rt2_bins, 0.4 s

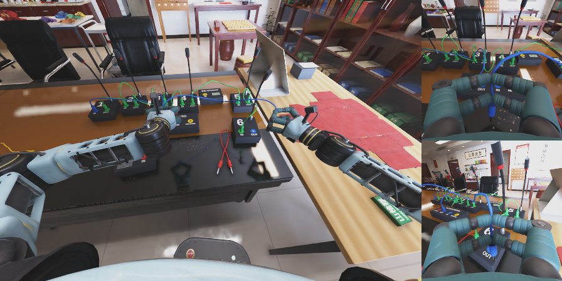R 558 -190 173, 79 62 -6, 62 -79 -3, 0, tips 19 -6 109, 19 6 109, -19 8 109, -19 -8 109. L 535 202 177, 91 22 -34, 23 -97 -1, 0, tips 19 5 110, 19 -7 110, -19 -6 110, -19 6 109. Base. Head 4 50. Camera 130 5 510, 64 5 -77, 7 -100 0

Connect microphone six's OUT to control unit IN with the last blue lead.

0 128 128 128 128 128 128 254 128 128 128 128 128 128 128 128 128 128 128 128 174 126 115 140 88 146 255 128 128 128 128 128 128 128 128 128 128 128 128 128 128 128 128 128
